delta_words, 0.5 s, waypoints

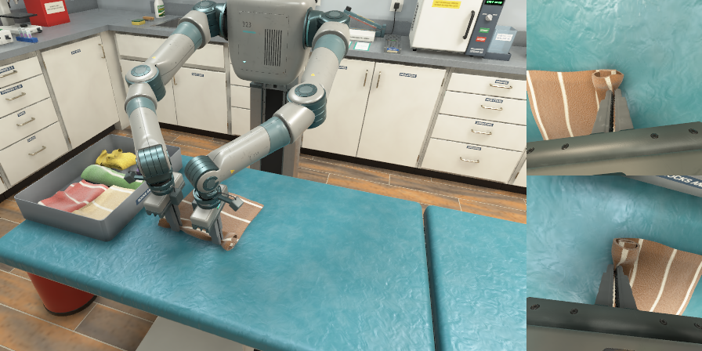R -242 704 766, 6 98 18, 31 -19 93, 5. L -113 703 714, 6 98 19, -31 20 -93, 5. Base. Camera 724, 1 56 83, 100 -3 0

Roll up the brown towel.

R left 2 up 4 away 2 tipnear 4 tipleft 2 L right 2 up 4 tipnear 4 tipleft 1 open 1 B500500500
